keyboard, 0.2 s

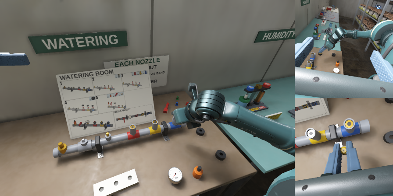R 128 401 385, -15 83 54, 96 0 27, 11. L -228 100 193, 98 7 20, 20 0 -98, 110. Base. Camera 549, 0 60 80, 100 0 0

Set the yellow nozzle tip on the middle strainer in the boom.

R> a40 r2 s1 q3 x2
